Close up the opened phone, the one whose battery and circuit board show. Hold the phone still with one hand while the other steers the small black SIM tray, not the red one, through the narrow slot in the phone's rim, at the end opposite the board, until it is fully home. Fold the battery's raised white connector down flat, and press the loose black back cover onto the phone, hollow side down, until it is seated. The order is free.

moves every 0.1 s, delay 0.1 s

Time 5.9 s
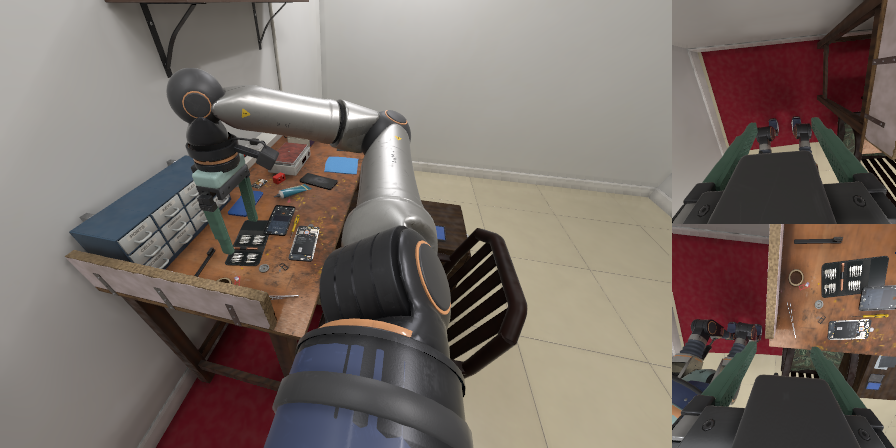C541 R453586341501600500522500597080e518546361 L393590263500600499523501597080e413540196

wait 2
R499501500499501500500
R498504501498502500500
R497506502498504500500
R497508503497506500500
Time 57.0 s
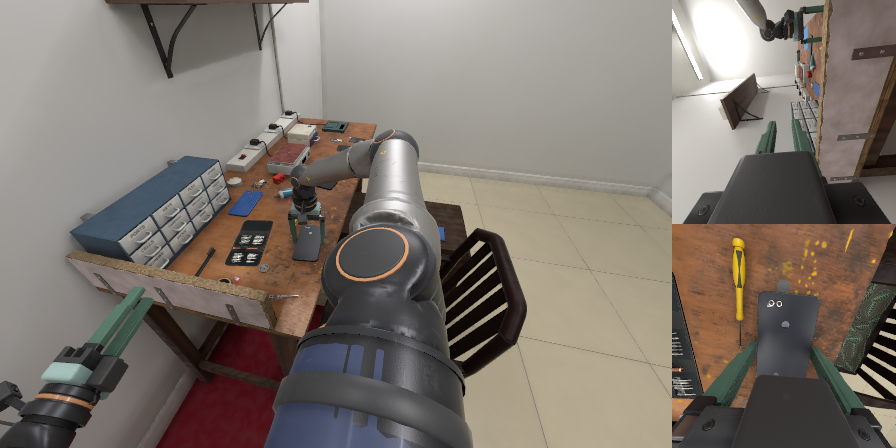C541 R475649400501600500600499492078e522554361 L413600317505500600500600500022e413566195

R500515500
R500517500
R500518500
R500519500
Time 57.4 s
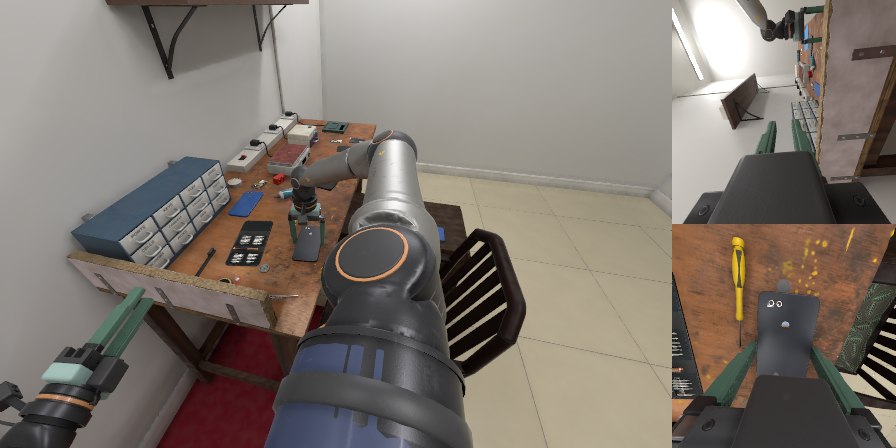C541 R475650401500600500600500492078e522555362 L413600317505500600500600500022e413566196

hold
R500518500
R500514500
R500509500
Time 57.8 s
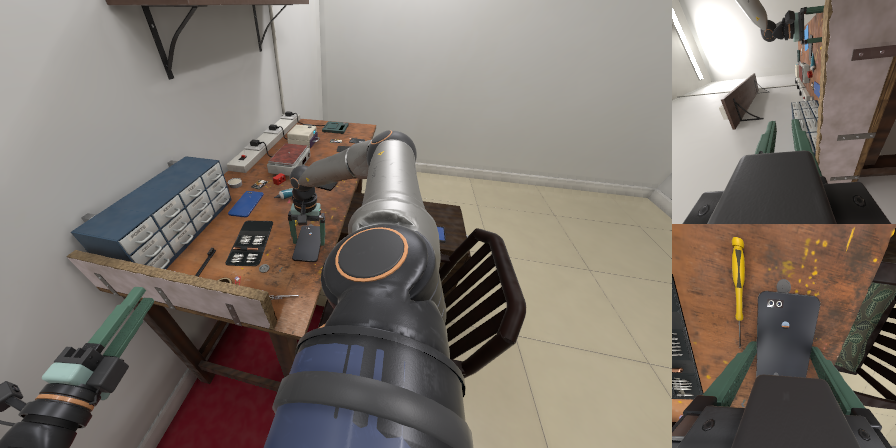C541 R475650401501600500600499492078e521555362 L413600317505500600500600500022e413566195

R500505500
R500501500
hold
hold
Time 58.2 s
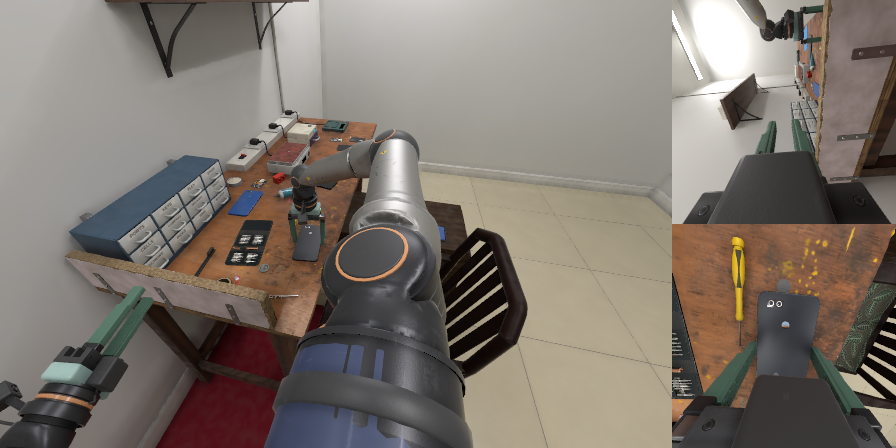C541 R475649400501600500600499492078e523554361 L413599317505500600500600500022e413566194

hold
hold
R500500500500500500510
R500498500
R500494500
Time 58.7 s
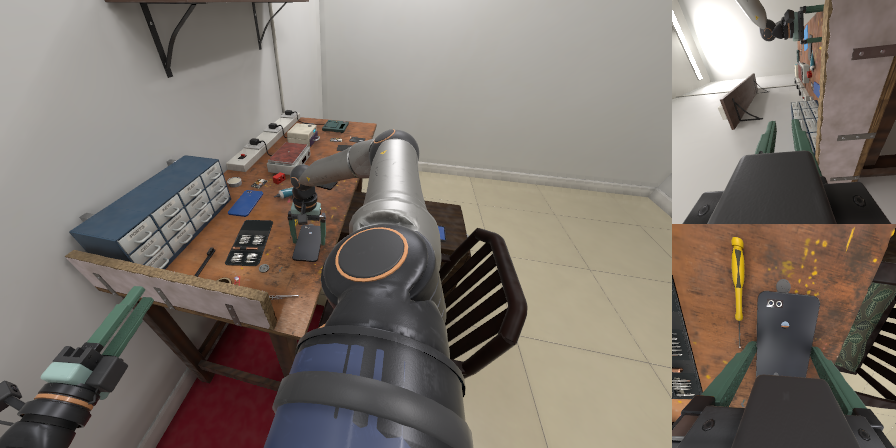C541 R476649400501600500600499492080e523554360 L413600317505500600500600500022e413566194

R500488500
R500480500
R500473500
R500468500
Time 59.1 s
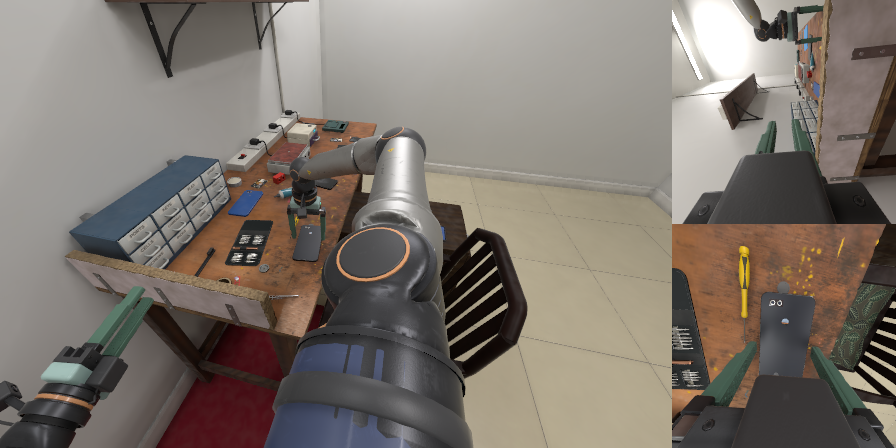C541 R476643400501600500600499492080e525553360 L413600317505500600500600500022e413566194

R500468500
R500476500
R500485500
R500493500
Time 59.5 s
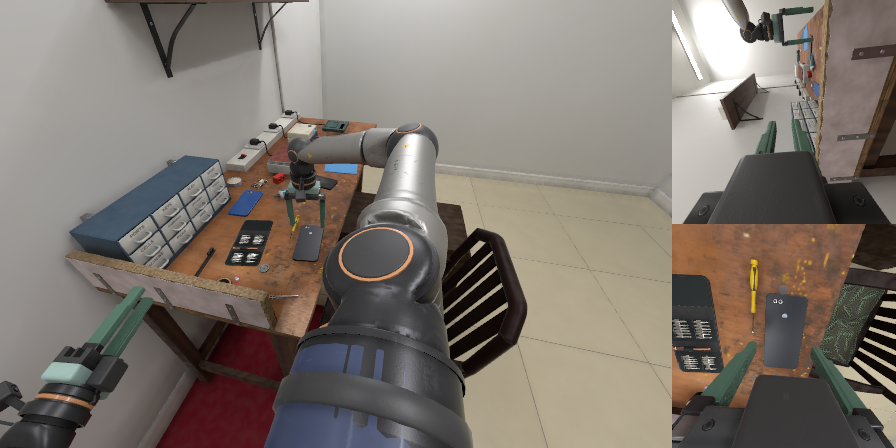C541 R475630400501600500600499492080e530551359 L413600317505500600500600500022e413566194

hold
hold
hold
hold
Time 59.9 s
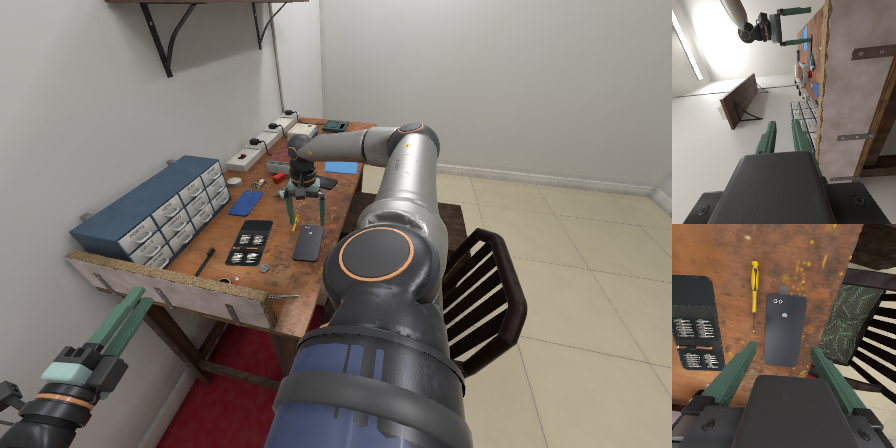C541 R476630400501600500600499492080e530551359 L413600317505500600500600500022e413566194

hold
hold
hold
hold
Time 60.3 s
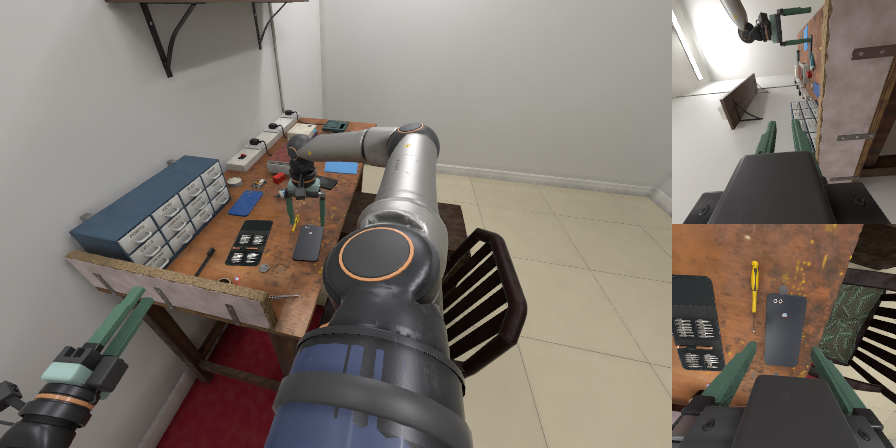C541 R476630400501600500600499492080e530551359 L413600317505500600500600500022e413566194

done
